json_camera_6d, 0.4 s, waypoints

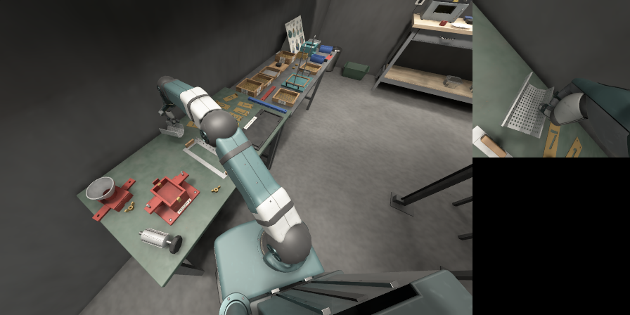R -312 -182 826, 25 58 78, -80 -32 50, 0, tips 33 50 119, 21 46 121, 4 46 118. Base. Camera 648, 0 -61 -79
{"arm": {"position": [-0.312, -0.182, 0.826], "rotation": [-0.542, 0.750, -0.379, -0.801, -0.325, 0.503], "gripper": 0.000, "thumb": [0.033, 0.050, 0.119], "index": [0.021, 0.046, 0.121], "middle": [0.004, 0.046, 0.118]}, "base": [0.000, 0.000, 0.000]}

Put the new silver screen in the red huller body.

{"arm": {"position": [-0.312, -0.182, 0.824], "rotation": [-0.542, 0.752, -0.376, -0.801, -0.326, 0.502], "gripper": 0.000, "thumb": [0.011, 0.063, 0.112], "index": [0.020, 0.041, 0.118], "middle": [0.005, 0.047, 0.118]}, "base": [-0.076, -0.003, 0.076]}
